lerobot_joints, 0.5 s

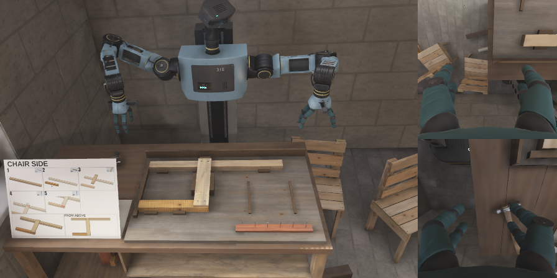R joints 43 118 -40 132 109 -81 21, 301 -401 154, 0 0 -100, 100 0 0, 75, tips 19 -45 131, 19 45 131, -19 45 131, -19 -45 131. L joints 156 85 -137 106 -80 107 -70, 389 434 215, 0 0 -100, 0 -100 0, 112, tips 19 66 131, 19 -66 131, -19 -66 131, -19 66 131. Torso joints 625. Base. Camera 1602 116 1083, -79 -8 -61, -6 100 -6
{"right_j1.pos": 42.8, "right_j2.pos": 118.2, "right_j3.pos": -39.9, "right_j4.pos": 131.8, "right_j5.pos": 109.4, "right_j6.pos": -81.2, "right_j7.pos": 21.4, "right_grip.pos": 67, "right_thumb_x.pos": 18.7, "right_thumb_y.pos": -45.5, "right_thumb_z.pos": 130.5, "right_index_x.pos": 18.6, "right_index_y.pos": 45.4, "right_index_z.pos": 131.1, "right_middle_x.pos": -18.6, "right_middle_y.pos": 45.4, "right_middle_z.pos": 131.1, "right_ring_x.pos": -18.6, "right_ring_y.pos": -44.9, "right_ring_z.pos": 130.9, "left_j1.pos": 156.2, "left_j2.pos": 85.1, "left_j3.pos": -137.3, "left_j4.pos": 105.9, "left_j5.pos": -80.2, "left_j6.pos": 106.7, "left_j7.pos": -69.9, "left_grip.pos": 100, "left_thumb_x.pos": 18.6, "left_thumb_y.pos": 66.1, "left_thumb_z.pos": 131.0, "left_index_x.pos": 18.6, "left_index_y.pos": -66.1, "left_index_z.pos": 131.0, "left_middle_x.pos": -18.6, "left_middle_y.pos": -66.1, "left_middle_z.pos": 131.0, "left_ring_x.pos": -18.6, "left_ring_y.pos": 66.2, "left_ring_z.pos": 131.0, "t1.pos": 625.0, "forward.pos": 0.0, "left.pos": 0.0, "turn_left.pos": 0.0}

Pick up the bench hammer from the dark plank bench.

{"right_j1.pos": 39.5, "right_j2.pos": 117.5, "right_j3.pos": -38.9, "right_j4.pos": 128.0, "right_j5.pos": 108.7, "right_j6.pos": -79.4, "right_j7.pos": 40.2, "right_grip.pos": 51, "right_thumb_x.pos": 18.7, "right_thumb_y.pos": -36.4, "right_thumb_z.pos": 130.5, "right_index_x.pos": 18.6, "right_index_y.pos": 36.3, "right_index_z.pos": 131.1, "right_middle_x.pos": -18.6, "right_middle_y.pos": 36.3, "right_middle_z.pos": 131.1, "right_ring_x.pos": -18.6, "right_ring_y.pos": -35.9, "right_ring_z.pos": 130.9, "left_j1.pos": 156.1, "left_j2.pos": 85.1, "left_j3.pos": -137.3, "left_j4.pos": 105.9, "left_j5.pos": -80.2, "left_j6.pos": 106.7, "left_j7.pos": -69.9, "left_grip.pos": 100, "left_thumb_x.pos": 18.6, "left_thumb_y.pos": 66.1, "left_thumb_z.pos": 131.0, "left_index_x.pos": 18.6, "left_index_y.pos": -66.1, "left_index_z.pos": 131.0, "left_middle_x.pos": -18.6, "left_middle_y.pos": -66.1, "left_middle_z.pos": 131.0, "left_ring_x.pos": -18.6, "left_ring_y.pos": 66.2, "left_ring_z.pos": 131.0, "t1.pos": 625.0, "forward.pos": 0.0, "left.pos": 0.0, "turn_left.pos": 0.0}
